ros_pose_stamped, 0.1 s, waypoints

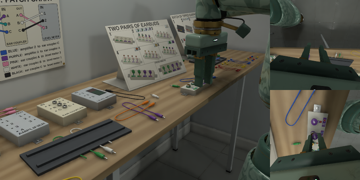R 397 -55 56, -1 1 -100, -100 -8 1, 19. L 308 426 189, -1 0 -100, 45 89 0, 29. Base. Camera 211 1090 405, 38 -86 -35, -92 -40 0
right_pose: {position: {x: 0.3969, y: -0.0552, z: 0.0563}, orientation: {x: -0.733, y: 0.680, z: 0.009, w: 0.000}}
right_gripper: {position: 0.0192}
left_pose: {position: {x: 0.3082, y: 0.4263, z: 0.1894}, orientation: {x: -0.233, y: -0.972, z: 0.000, w: 0.006}}
left_gripper: {position: 0.0293}
base: {forward: 0.0000, left: 0.0000, turn_left: 0.000}

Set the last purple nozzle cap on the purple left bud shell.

right_pose: {position: {x: 0.4021, y: -0.0537, z: 0.0519}, orientation: {x: -0.731, y: 0.679, z: -0.046, w: -0.046}}
right_gripper: {position: 0.0096}
left_pose: {position: {x: 0.3080, y: 0.4260, z: 0.1893}, orientation: {x: -0.233, y: -0.972, z: 0.000, w: 0.006}}
